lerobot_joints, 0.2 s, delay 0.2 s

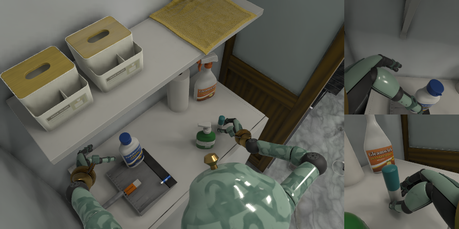R joints 89 89 60 109 1 31 -19, 445 -379 34, 67 39 -63, 50 -87 -1, 22, tips 13 20 105, 18 54 106, 4 54 105. L joints 159 -3 -8 101 77 -30 -16, 500 109 254, 24 -75 -62, -88 -43 18, 81, tips 13 10 103, 18 -89 104, 3 -90 105. Torso joints 620. Camera 61 116 1014, 47 -30 -83, -56 -83 -2
{"right_j1.pos": 89.2, "right_j2.pos": 89.3, "right_j3.pos": 59.9, "right_j4.pos": 108.7, "right_j5.pos": 1.3, "right_j6.pos": 31.5, "right_j7.pos": -19.3, "right_grip.pos": 27, "right_thumb_x.pos": 13.4, "right_thumb_y.pos": 19.7, "right_thumb_z.pos": 105.2, "right_index_x.pos": 18.1, "right_index_y.pos": 53.8, "right_index_z.pos": 106.2, "right_middle_x.pos": 3.8, "right_middle_y.pos": 53.7, "right_middle_z.pos": 105.0, "left_j1.pos": 158.9, "left_j2.pos": -3.3, "left_j3.pos": -8.2, "left_j4.pos": 101.1, "left_j5.pos": 76.7, "left_j6.pos": -29.5, "left_j7.pos": -16.3, "left_grip.pos": 100, "left_thumb_x.pos": 12.7, "left_thumb_y.pos": 10.3, "left_thumb_z.pos": 103.3, "left_index_x.pos": 17.8, "left_index_y.pos": -89.0, "left_index_z.pos": 104.3, "left_middle_x.pos": 3.4, "left_middle_y.pos": -89.5, "left_middle_z.pos": 105.3, "t1.pos": 619.9}

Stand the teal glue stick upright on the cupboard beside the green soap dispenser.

{"right_j1.pos": 89.1, "right_j2.pos": 89.2, "right_j3.pos": 59.7, "right_j4.pos": 108.6, "right_j5.pos": 0.9, "right_j6.pos": 31.4, "right_j7.pos": -19.0, "right_grip.pos": 51, "right_thumb_x.pos": 12.8, "right_thumb_y.pos": 8.3, "right_thumb_z.pos": 104.0, "right_index_x.pos": 18.0, "right_index_y.pos": 68.2, "right_index_z.pos": 104.9, "right_middle_x.pos": 3.8, "right_middle_y.pos": 68.0, "right_middle_z.pos": 105.0, "left_j1.pos": 158.8, "left_j2.pos": -3.3, "left_j3.pos": -8.2, "left_j4.pos": 101.1, "left_j5.pos": 76.7, "left_j6.pos": -29.5, "left_j7.pos": -16.3, "left_grip.pos": 100, "left_thumb_x.pos": 12.7, "left_thumb_y.pos": 10.3, "left_thumb_z.pos": 103.3, "left_index_x.pos": 17.8, "left_index_y.pos": -89.0, "left_index_z.pos": 104.3, "left_middle_x.pos": 3.4, "left_middle_y.pos": -89.5, "left_middle_z.pos": 105.3, "t1.pos": 619.9}
